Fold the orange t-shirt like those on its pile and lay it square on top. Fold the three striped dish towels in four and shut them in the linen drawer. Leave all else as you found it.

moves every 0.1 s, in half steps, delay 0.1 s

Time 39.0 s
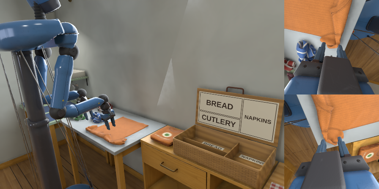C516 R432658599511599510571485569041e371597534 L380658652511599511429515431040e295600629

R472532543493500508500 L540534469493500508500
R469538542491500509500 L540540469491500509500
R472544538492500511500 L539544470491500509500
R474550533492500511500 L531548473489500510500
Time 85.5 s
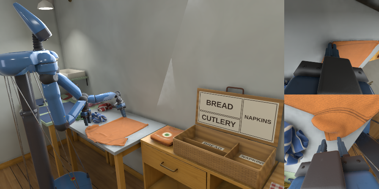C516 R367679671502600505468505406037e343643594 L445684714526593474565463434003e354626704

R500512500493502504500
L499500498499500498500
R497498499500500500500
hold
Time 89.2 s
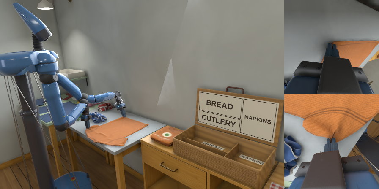C516 R366686668501600500465500406004e343643593 L445684714527593474565463434003e354626704

R497506490
hold
R498506496
hold
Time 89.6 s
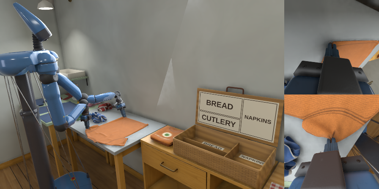C516 R366686667501600500465500406004e343643592 L445684714527593474565463434003e354626704

hold
R497494499504494498500
R496480502507486496500
R498464505512478492500
R500454504515472490500
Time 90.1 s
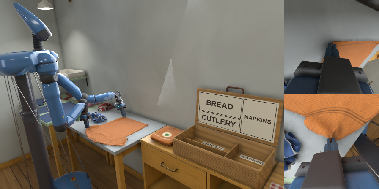C516 R365683667502600504472505404004e342643591 L445684714526593473565463434003e354626704

R503456501513468489500 L500498500
R504460498511468486500 L502496499503500501500
R507462492510470484500 L503494496505500502500
R514464484507472483500 L503490496507500501500
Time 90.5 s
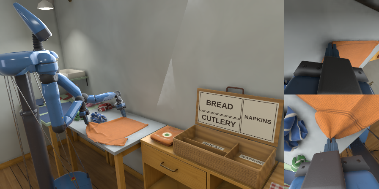C516 R366674667510598515497516401004e341644587 L445683714526593475565464433003e354626704

R521466479507470483500 L504486494506498499500
R522468473507470483500 L505486493504498500500
R524470472507470483500 L507486492505500502500
R528474471506470481500 L509486491505500502500
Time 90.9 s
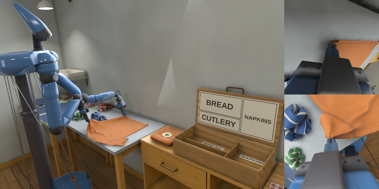C516 R371665662518595526525521405004e338643578 L447680712525595480566468432003e355625702

R529478468502470481500 L509488491507500501500
R529480468497470481500 L509488491510498502500
R531482464496472482500 L511488490513498503500
R536484460493472481500 L512490488513500503500
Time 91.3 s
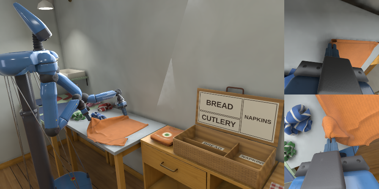C516 R378661654525592531548516414004e334642571 L449677710524596487567474431003e357624700

R539486458492472479500 L513492485513500503500
R541488457493472481500 L513494485511498504500
R542492454489472483500 L513496487511498504500
R544498454488474486500 L513498487511500504500
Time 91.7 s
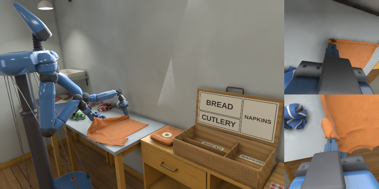C516 R386658646530590531565505424004e329641568 L451676708522598495568481430003e359623697

R544506454485476492500 L513500487511500504500
R544514454482480495500 L513504485509498504500
R545520455483482497500 L515506486507498505500
R543526456481482498500 L513510487507500505500
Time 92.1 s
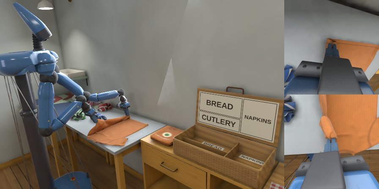C516 R396660635530592527577493437003e325641571 L454677704518598502569489429003e364620694

R541530457480480501500 L513510487508500503500
R539534458479480504500 L512510488508500503500
R537538462482480509500 L508510489506500504500
R535544467482482513500 L507510492504500504500
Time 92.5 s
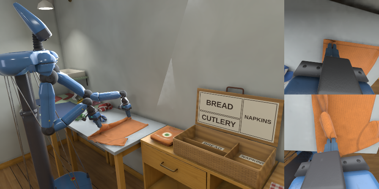C516 R406669625523596517587487453003e328642579 L457680701515599508570495428003e369614691

R530550470483484515500 L508512494506500504500
R525550474483484515500 L505514493
R519540479487486511500 L504510494503498501500
R512526488492492506500 L501506497503498501500
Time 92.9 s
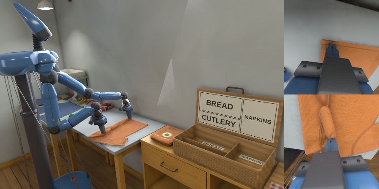C516 R412679620511599508593492464003e335643583 L459682700513599511570499429003e372612690

R504514494495496503500
L500500500
hold
hold
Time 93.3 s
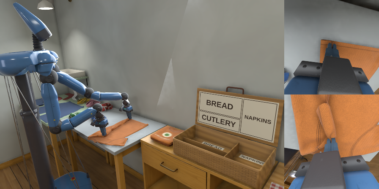C516 R413681619509599505594493467003e337643584 L459683700513598512570499429003e373610689

L498500501501500502500
hold
hold
R491488504503504496500 L500498500497500499500
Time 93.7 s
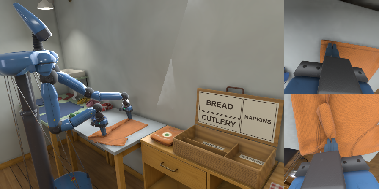C516 R413681619509599505594493467003e337643584 L459683700512598512570500429003e373610689

R479476512508510494500 L498496501
R469466518513514489500 L495492503496502497500
R462460523517518485500 L496490504496502496500
R456462529517520485500 L496490504496500496500
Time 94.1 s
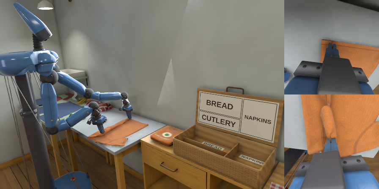C516 R406674622518598512589489456003e329642579 L459681701515599509570496429003e371613691

R453466530519520488500 L496490504494500496500
R452472533518520496500 L494490505494500496500
R450476534517520503500 L493492508492502497500
R449478537517520507500 L492492511491502496500
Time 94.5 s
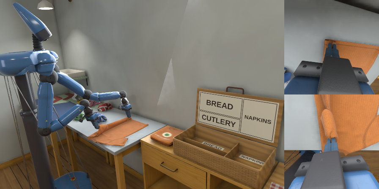C516 R395668629525594521580492441003e322640571 L457679702517598504569491428003e367616692

R450482538517520507500 L491492509491500496500
R448490539513520509500 L491492509494500496500
R449496541512520510500 L491492509492502497500
R450504543506520513500 L492494506492502497500
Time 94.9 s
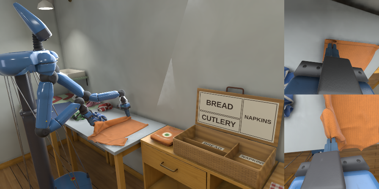C516 R384665638524593527570503429003e323639564 L455678704520598497568484429003e364619695

R452514542501518515500 L495496507492500497500
R454524543499518516500 L493498508490500498500
R458528541501518515500 L493498508493500499500
R469524531502512513500 L496498506496500500500
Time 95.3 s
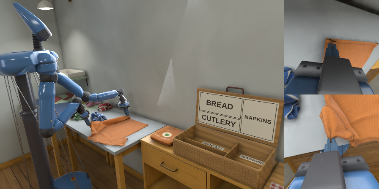C516 R374670648517596524558510419003e331641566 L454677705522597492568479430003e362621697

R478518520500508509500 L497496504496500500500
hold
R496502502
hold
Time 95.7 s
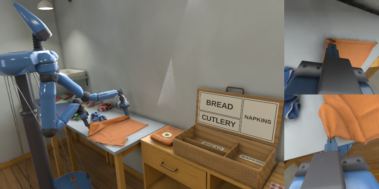C516 R371672650514596523555512417003e332641567 L453677706522597490568477430003e362621698

hold
hold
L500500500
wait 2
R500500500501502502500
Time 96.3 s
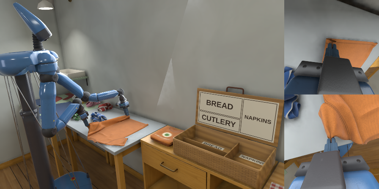C516 R371672650514596524555512418003e332641567 L453677706522597490568477430003e362621697

R496504506499506503500 L496502504497502499500
R489508514496508506500 L490506512495502498500
R483512520494512510500 L484512517490500498500
R480516523492516511500 L479514521487500497500
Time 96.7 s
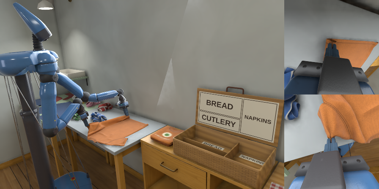C516 R369674653511597520549512414003e335642570 L451678708522596486567474431003e360622699

R481518525492516511500 L479516521487502497500
R481520525492516511500 L481516521489502496500
R483522524494518510500 L482514518491500496500
R484522521493518508500 L481514516491500496500
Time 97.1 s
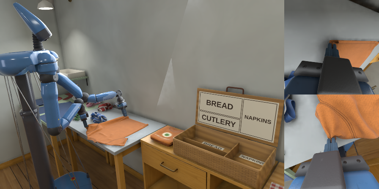C516 R365678658507599514539510408003e337643576 L447681712524595478566467432003e357624702

R487516518495514507500 L487512513492500497500
R491510513497510504500 L491508509495500498500
R496506506 L496504504
R498502501500502500500
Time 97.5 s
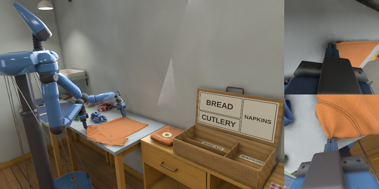C516 R363682662504599510529508405003e339643581 L445684715526593474565463434003e354626704

hold
hold
hold
hold
R492498511
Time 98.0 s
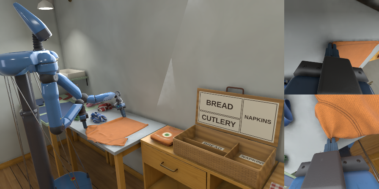C516 R363682661504599510529508405003e339643581 L445684715526593474565463434003e354626704

R487496518
R491488513505494497500 L502496499502500499500
R500480504508488494500 L503494496504500500500
R512472488510486493500 L504490494507500501500
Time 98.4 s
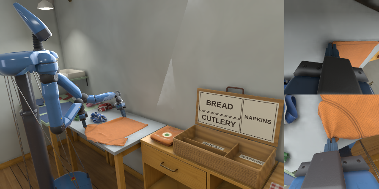C516 R361679664506599513534510406003e340643582 L445683714526593475565464433003e354626704

R523468475512488492500 L507486492507498501500
R529468468511488490500 L509484491507498501500
R530472465509486491500 L509486491507500501500
R533478463504482489500 L509488491510500502500
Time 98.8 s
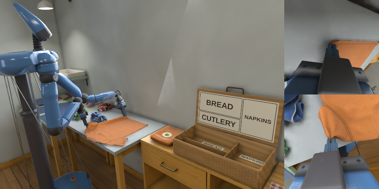C516 R366673659510597521543515411003e338643576 L446680713525595480566468432003e355626702

R535482463500478487500 L512488488513498503500
R537484462497476486500 L513488487513498505500
R539486461496476487500 L514488484513500505500
R538490459496476487500 L516490483513498503500
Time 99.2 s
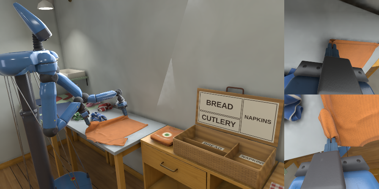C516 R376669649516596523561509421003e332642569 L450678710522597491568478430003e358624698

R538494459496476487500 L516494483513498503500
R539498461492478488500 L516496483513500505500
R539502461488480490500 L518500482512500505500
R539508461486480494500 L518506482511498504500
